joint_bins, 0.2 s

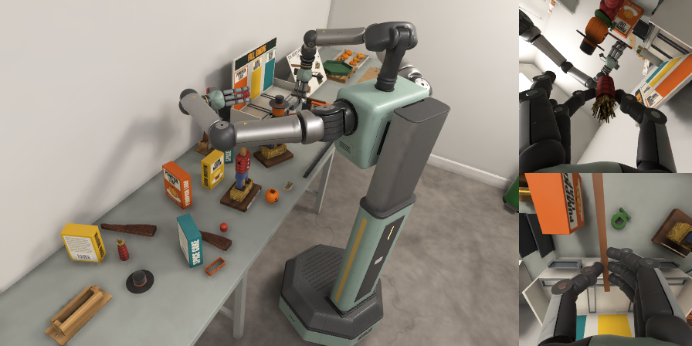R joints 113 17 -121 73 -73 31 21, 626 -146 224, -4 4 -100, -54 84 5, 4, tips 0 -12 144, 23 10 146, 0 10 146, -23 10 146. L joints 71 69 -70 79 -49 75 -18, 559 292 350, 2 -100 -8, 86 6 -51, 24, tips 0 21 144, 23 -78 145, 0 -20 146, -23 -84 143. Torso joints 728. Base. Camera -651 1045 1095, 62 -46 -63, -56 -83 6

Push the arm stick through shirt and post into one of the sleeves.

149 123 126 134 128 141 133 0 128 128 128 128 128 128 128 128 128 128 128 128 128 128 128 128 128 128 128 17 128 128 128 128 128 128 128 128 128 128 128 128 128 128 128 128
